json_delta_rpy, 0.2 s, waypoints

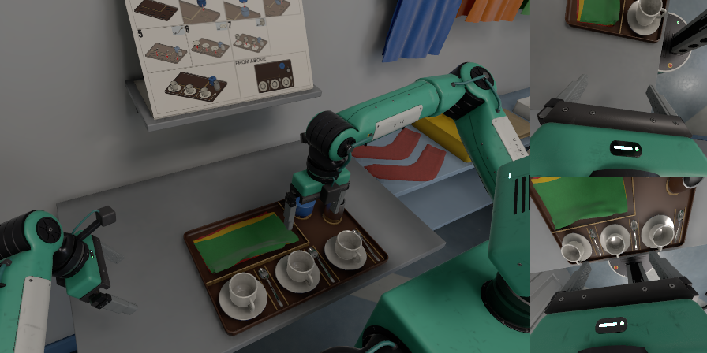R 402 86 212, 0 1 -100, 0 -100 -1, 110. L 443 485 157, 1 -49 -87, -100 0 -1, 110. Base. Camera 0 461 774, 65 -39 -65, -46 -88 8

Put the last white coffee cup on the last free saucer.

{"done": true}
